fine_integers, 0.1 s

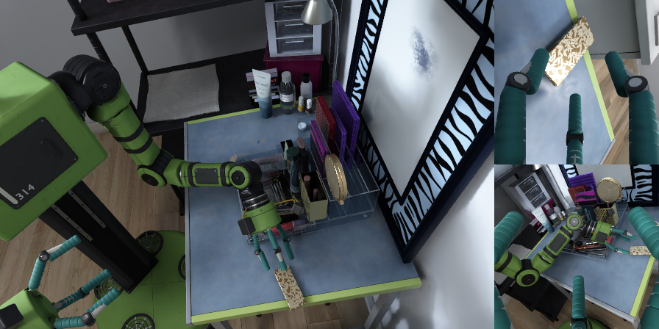R 412 -42 1131, 16 98 -7, 98 -15 14, 102. L 542 216 803, 69 -42 -59, 51 -30 81, 62. Camera 772 -22 1619, -46 41 -78, 78 61 -14
41190,-4239,113141,-13175,-12940,-13851,10194,54188,21591,80290,19685,11137,5640,6209

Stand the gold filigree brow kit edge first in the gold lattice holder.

41193,-4231,113145,-13174,-12940,-13852,10197,54410,21612,79690,19679,11136,5640,6210
